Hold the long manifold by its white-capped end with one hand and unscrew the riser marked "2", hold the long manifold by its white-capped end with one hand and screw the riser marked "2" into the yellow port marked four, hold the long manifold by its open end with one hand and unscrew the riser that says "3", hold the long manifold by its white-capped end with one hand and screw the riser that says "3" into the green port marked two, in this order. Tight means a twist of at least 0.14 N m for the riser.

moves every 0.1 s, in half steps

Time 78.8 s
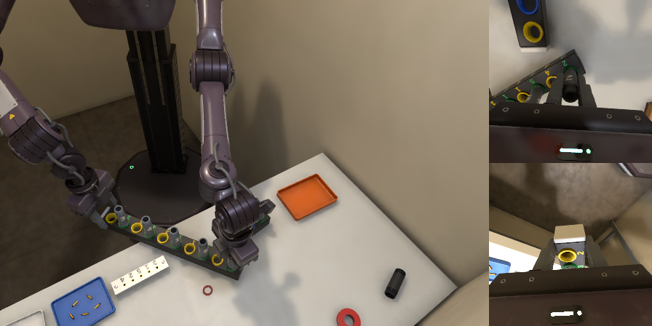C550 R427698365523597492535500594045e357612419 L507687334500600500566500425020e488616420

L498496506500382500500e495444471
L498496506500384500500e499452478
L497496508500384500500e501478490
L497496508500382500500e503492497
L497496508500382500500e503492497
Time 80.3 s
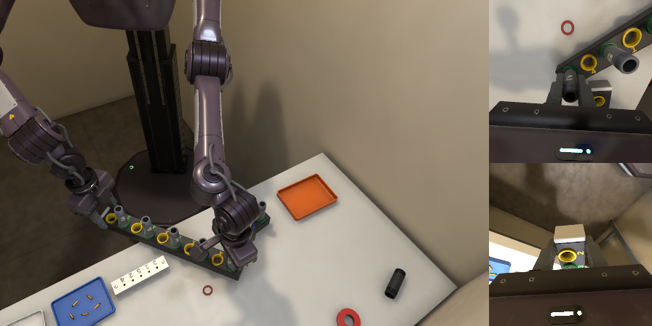C550 R427698365523597492535500594045e357612419 L507687333500600500447500585020e487609417

hold
L497496508
hold
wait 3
L501494511
hold
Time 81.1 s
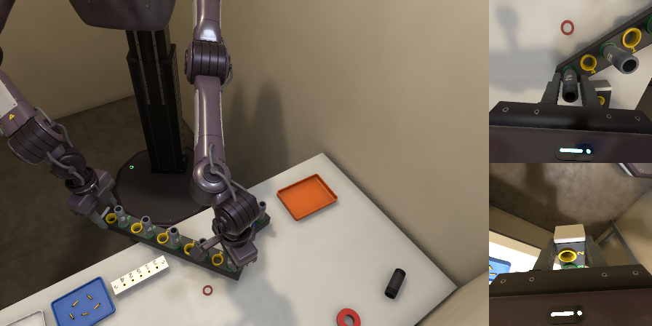C550 R427698365523597492535500594045e357612419 L507687334500600500447500585030e487610417

L499496510
hold
hold
L500496506500548500500
L500496506500598500500
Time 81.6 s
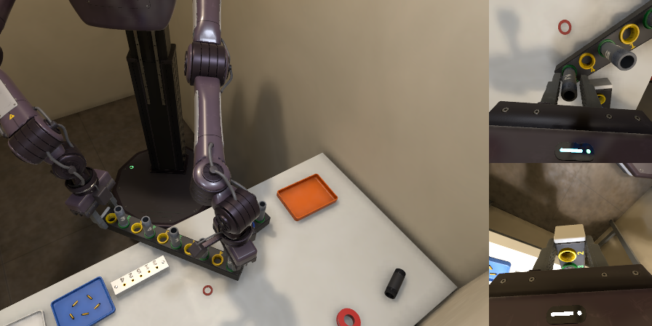C550 R427698365523597492535500594045e357612419 L507687334500600500459500591030e487611418

L500496506500616500500
L500496506500618500500
L500496506499618502500
L498496506499616502500
L499496504498616499500
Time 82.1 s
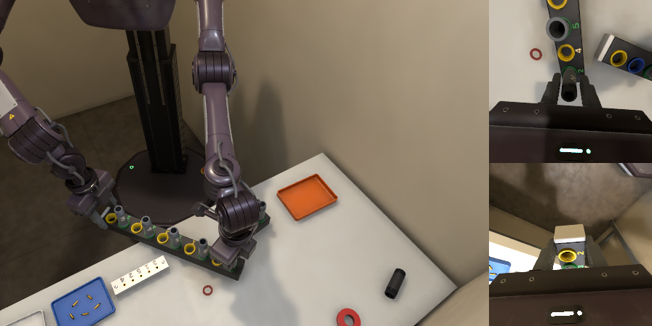C550 R427698365523597492535500594045e357612419 L507687334500600500564500577030e490620423

L499498504498618499500
L498498506500618500500
L499496504500616500500
L498496506499616502500
L498496506499616502500
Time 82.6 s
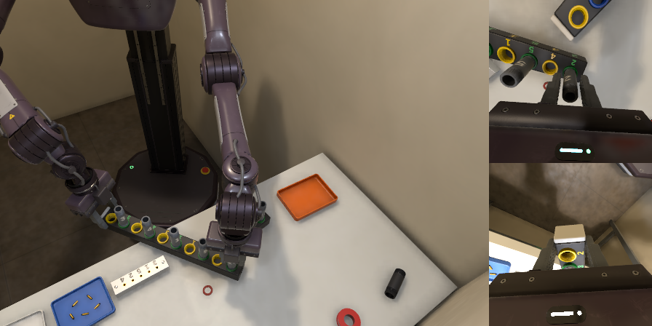C550 R427698365523597492535500594045e357612419 L507687334500600500597500476030e495620424

L496496505500618500500e524450474
L499496504500618500500
L498496506500616500500
L497496508500616500500e504460482
L497494508500616500500e499476489
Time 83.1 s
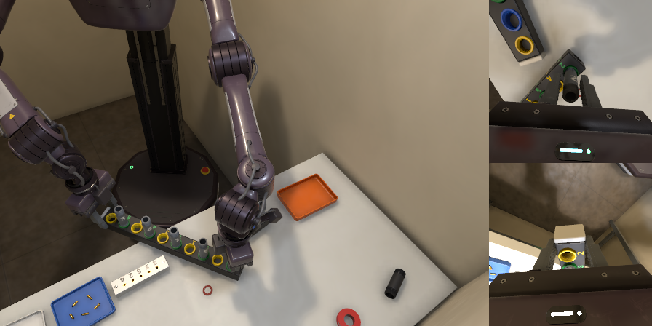C550 R427698365523597492535500594045e357612419 L507687334500600500520500402030e500609419

L497494508500616500500e497488495
L497498508500618500500e495496496
L497496508500618500500e495496496
L497496508500618500500e497496497
L498496506500608500470e495494496
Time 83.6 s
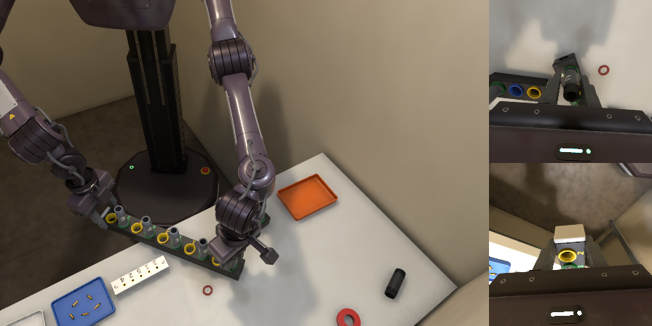C550 R427698365523597492535500594045e357612419 L507687334500600500421500439030e500609419

L497496508500568500500
hold
hold
hold
hold
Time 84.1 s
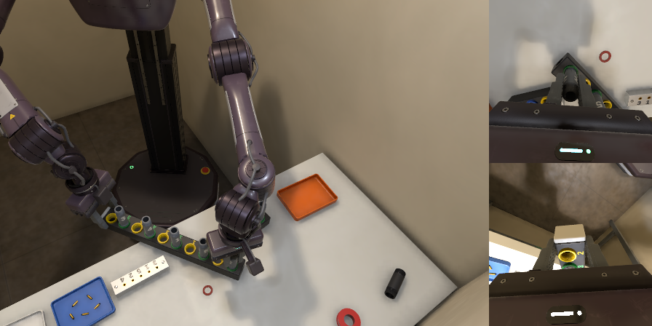C550 R427698365523597492534500594045e357612419 L507687334500600500406500465020e500608418

L497496508500492500500
L498496506500452500500
L498496506498406499500
L497496508498386499500e486538516
L497496508500382500500e480536514
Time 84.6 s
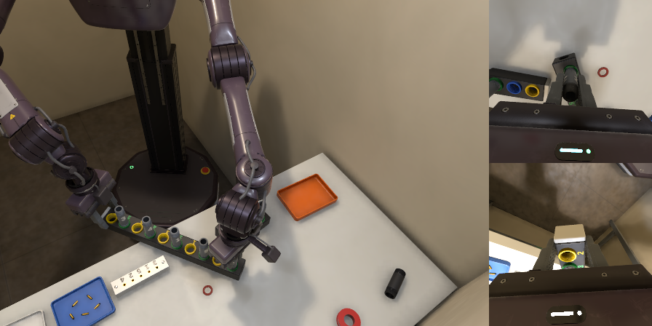C550 R427698365523597492534500594045e358612419 L507687334500600500441500419020e499614421

L496496507500382500500e480526510
L496496505500382500500e479514506
L496496505500382500500
L498496506500384500500
L498496506500384500500
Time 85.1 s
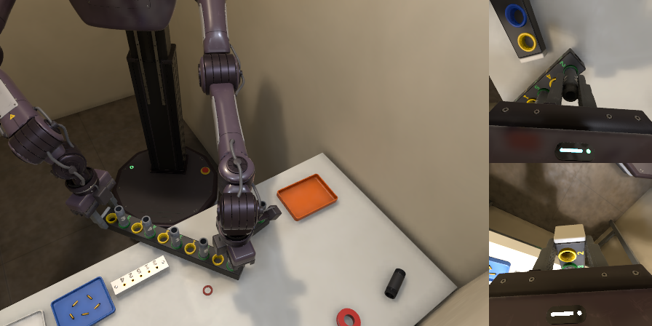C550 R427698365523597492534500594045e357612419 L507687334500600500538500407020e493621424

L498496506500384500500
L498496506500384500500
L498496506500382500500
L498496506500382500500
L498496506500384500500
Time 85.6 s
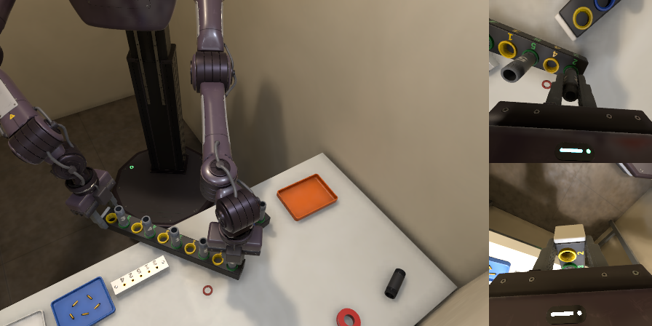C550 R427698365523597492534500594045e357612419 L507687334500600500600500505020e489618421

L498496506500384500500
L498496506500384500500
L498496506500384500500e503456480
L498496506500382500500e506476489
L498496506500382500500e506490496
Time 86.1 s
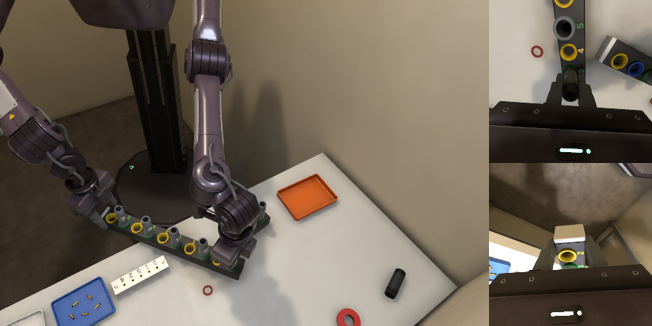C550 R427698365523597492534500594045e357612419 L507686334500600500540500592020e487609417

L497496508500382500500e503494497
L499496508500382500500e503492497
L499496508500392500510e506490496
L497496508500432500500
hold
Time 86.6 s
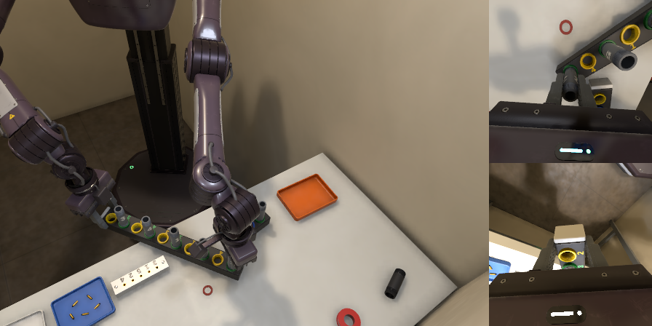C550 R427698365523597492535500594045e357612419 L507686334500600500448500585020e487608416

hold
hold
L499496508
hold
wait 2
L499496508500548500500
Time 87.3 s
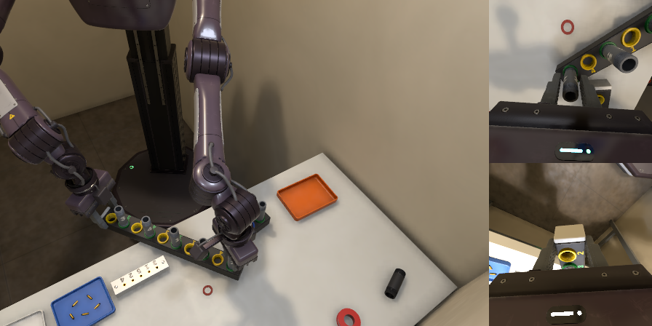C550 R427698365523597492535500594045e357612419 L507686334500600500451500587030e487608416

L499496508500598500500
L499496508500618500500
L500496506500618500500
L500496506499616502500
L497496508499616502500
